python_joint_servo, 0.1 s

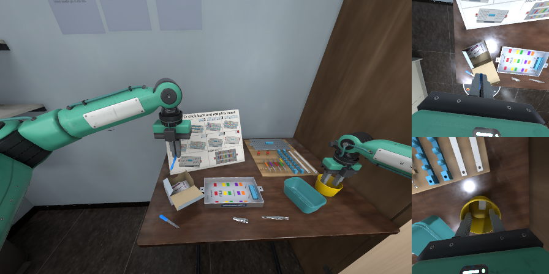R joints 110 76 -115 93 -86 84 -160, 542 -561 819, 0 -1 -100, -9 -100 1, 42. L joints 102 29 -79 101 104 -103 -110, 537 83 1001, 0 -1 -100, -8 -100 1, 5. Torso joints 479. Base. Camera 145 -5 1295, 86 -3 -50, -4 -100 0
right.servo_j([1.911, 1.335, -2.006, 1.619, -1.505, 1.462, -2.790])
right.gripper.move(0.042)
left.servo_j([1.782, 0.505, -1.385, 1.768, 1.809, -1.803, -1.914])
left.gripper.move(0.005)
torso.move(0.479)
base.move(0.000, 0.000, 0.000)

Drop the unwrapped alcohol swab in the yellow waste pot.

right.servo_j([1.926, 1.337, -1.993, 1.621, -1.501, 1.489, -2.790])
left.servo_j([1.782, 0.506, -1.385, 1.769, 1.809, -1.803, -1.914])
left.gripper.move(0.000)
